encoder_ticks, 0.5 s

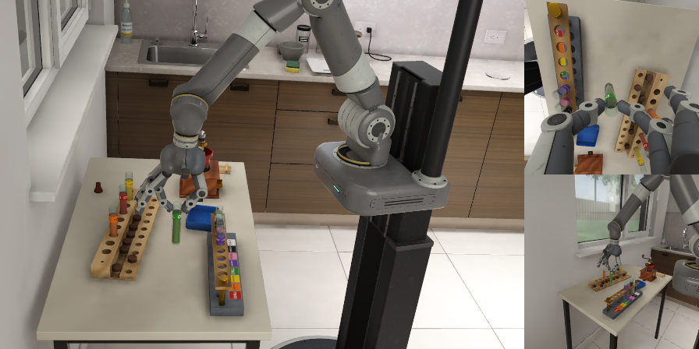R joints -3 24 -8 117 -5 40 -5, 551 -32 215, 8 -1 -100, 97 -23 8, 17, tips 0 -22 175, 30 94 176, 0 18 178, -30 99 175. Torso joints 873. Base. Camera 887 1380 1059, -33 -83 -45, -94 33 9
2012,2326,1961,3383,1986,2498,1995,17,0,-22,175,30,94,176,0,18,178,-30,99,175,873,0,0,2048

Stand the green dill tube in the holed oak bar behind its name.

1942,2194,1965,3570,1966,2440,2075,2,0,-11,171,30,95,176,0,2,172,-30,99,175,873,0,0,2048
